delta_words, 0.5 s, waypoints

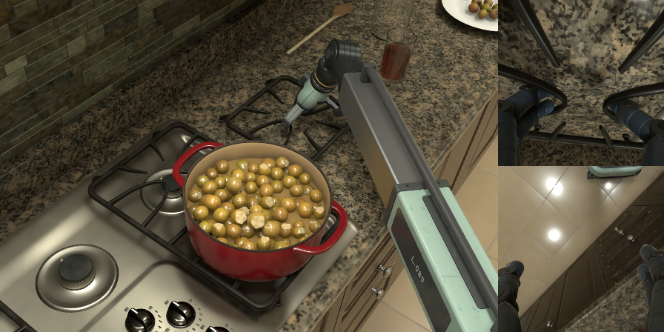R 747 757 929, 0 100 0, -99 0 -14, 126, tips 0 -75 146, 12 74 147, -12 74 147. L 158 932 1097, -29 92 28, -61 5 -79, 58, tips 0 38 145, 12 -35 146, -12 -38 146. Camera 981, 4 71 71, 100 -5 0

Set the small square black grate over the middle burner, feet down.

R right 1 near 1 tipaway 0 L right 1 up 42 near 1 tipaway 0 close 15t500472492i500519496m500525494
